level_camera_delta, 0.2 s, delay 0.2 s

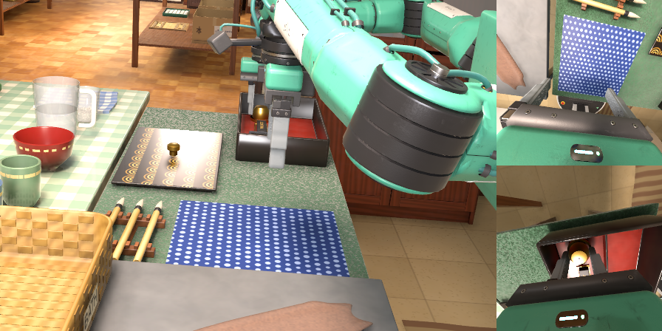R 68 476 1667, 1 100 0, 100 -1 0, 39. L 65 326 968, 0 100 1, 1 -1 100, 110. Base. Camera 1229, 3 35 94, 100 -8 0

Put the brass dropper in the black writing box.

R500502500500500500490 L500500500 B500500500
